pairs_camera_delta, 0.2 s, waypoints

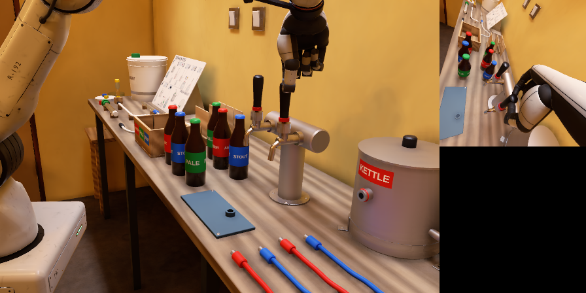R 155 -122 902, -3 95 31, 16 -30 94, 8, tips 24 44 153, 26 86 155, 9 61 93, -14 58 83, -30 58 75. Base. Camera 467, 1 -95 -31

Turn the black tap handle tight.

position x=+0 y=+8 z=+0 rotation rx=-0.2 ry=+18.4 rz=+4.9 grip=-8 thumb thumb_x=+3 thumb_y=+17 thumb_z=-6 index index_x=+3 index_y=-17 index_z=-7 middle middle_x=+0 middle_y=+1 middle_z=-2 ring ring_x=-1 ring_y=+1 ring_z=-2 little little_x=+0 little_y=+1 little_z=-2 | base forward=+0 left=+0 turn_left=+0.0
